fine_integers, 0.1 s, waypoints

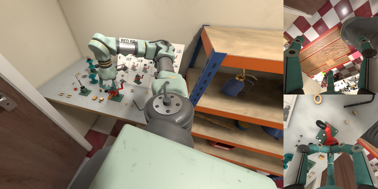R 373 -422 94, -1 1 -100, -20 98 1, 6, tips 0 -11 132, 9 5 132, -10 6 132. L 326 357 242, 0 0 -100, 0 -100 0, 142, tips 0 82 147, 71 -41 147, -71 -41 147. Base. Head -68 46. Camera 54 -75 503, 26 -65 -72, -93 -37 0
37293,-42206,9383,3095,-31217,-188,639,0,-1124,13163,943,509,13204,-1023,554,13165,32633,35706,24161,-31385,6,-50,14210,0,8199,14658,7108,-4106,14653,-7108,-4104,14654,0,0,0,-11919,8005

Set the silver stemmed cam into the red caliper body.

37297,-42212,9402,2973,-31231,-184,1024,0,-1359,13175,1175,627,13219,-1235,650,13179,32569,35709,24180,-31421,-3,8,14210,0,8199,14658,7108,-4106,14653,-7108,-4104,14654,14,2,0,-11772,7992
